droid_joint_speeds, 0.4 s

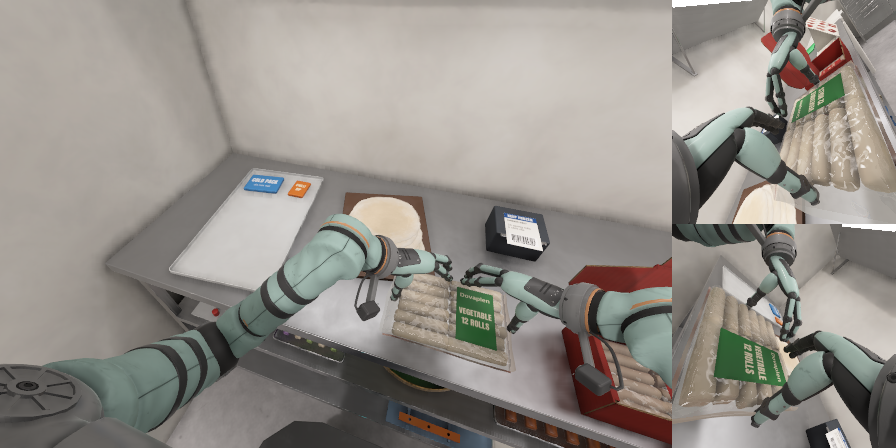R joints 23 49 -19 129 83 -71 16, 409 -130 1015, 18 24 -95, 54 79 30, 81, tips 11 -11 103, 18 89 104, 3 90 106. L joints 31 15 -29 122 63 -94 28, 409 -19 1015, 17 -25 -95, -53 80 -30, 81, tips 13 13 102, 18 -89 104, 3 -90 105. Torso joints 309. Base. Head 19 41. Camera 105 29 1441, 67 24 -70, 32 -95 -2

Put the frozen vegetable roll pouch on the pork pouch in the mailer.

[0.01, -0.01, -0.01, 0.00, -0.01, -0.01, 0.01, 0.10, 0.000, 0.000, 0.000, 0.000, 0.000, 0.000, 0.000, 0.000, 0.000, 0.00, 0.01, 0.01, 0.00, 0.01, 0.00, -0.01, 0.08, -0.002, -0.005, 0.002, 0.000, 0.000, 0.000, 0.000, 0.000, 0.000, 0.000, -0.002, -0.028, 0.000, 0.00, 0.00]
